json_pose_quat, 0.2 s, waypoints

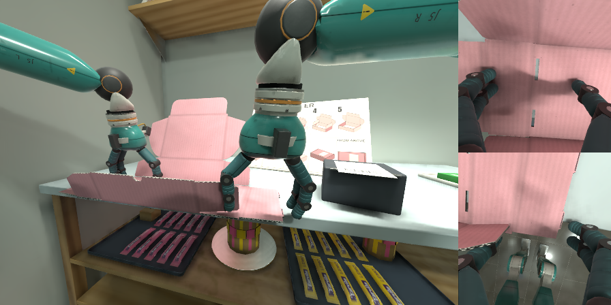R 426 26 829, 20 9 -98, 25 -97 -4, 91, tips 0 -55 146, 12 54 147, -12 54 147. L 514 360 820, 23 3 -97, 3 -100 -3, 104, tips 0 61 145, 12 -60 147, -12 -60 147. Base. Head 14 8. Camera 180 22 948, 96 24 -14, 24 -97 0
{"right": {"position": [0.426, 0.026, 0.829], "rotation": [0.034, -0.986, -0.121, -0.106], "gripper": 0.091, "thumb": [0.000, -0.055, 0.146], "index": [0.012, 0.054, 0.147], "middle": [-0.012, 0.054, 0.147]}, "left": {"position": [0.514, 0.360, 0.820], "rotation": [0.014, -0.993, -0.011, -0.114], "gripper": 0.104, "thumb": [0.000, 0.061, 0.145], "index": [0.012, -0.060, 0.147], "middle": [-0.012, -0.060, 0.147]}, "base": [0.000, 0.000, 0.000], "head": [0.244, 0.140]}

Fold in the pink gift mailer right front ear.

{"right": {"position": [0.455, 0.040, 0.833], "rotation": [0.032, -0.992, -0.081, -0.090], "index": [0.012, 0.053, 0.147], "middle": [-0.012, 0.053, 0.147]}, "left": {"position": [0.513, 0.361, 0.802], "rotation": [0.031, -0.994, -0.010, -0.105], "gripper": 0.109, "thumb": [0.000, 0.067, 0.145], "middle": [-0.012, -0.061, 0.147]}, "head": [0.250, 0.143]}
